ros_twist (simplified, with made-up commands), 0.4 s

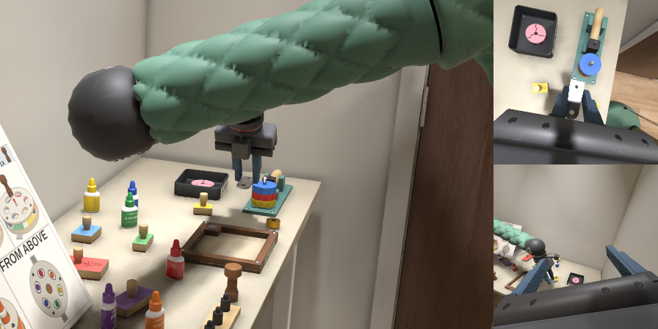R 656 -155 408, 65 76 -7, 72 -59 37, 110. L 726 81 92, 23 -34 -91, -83 -55 0, 25. Base. Camera -376 1157 580, 69 -67 -29, -68 -73 7

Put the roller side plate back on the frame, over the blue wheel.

right_twist: {linear: {x: 0.002, y: -0.003, z: -0.002}, angular: {x: 0.00, y: 0.00, z: 0.00}}
right_gripper: {position: 0.110}
left_twist: {linear: {x: 0.069, y: -0.170, z: 0.029}, angular: {x: 0.00, y: 0.01, z: 0.00}}
left_gripper: {position: 0.000}
cmd_vel: {linear: {x: 0.000, y: 0.000}, angular: {z: 0.000}}
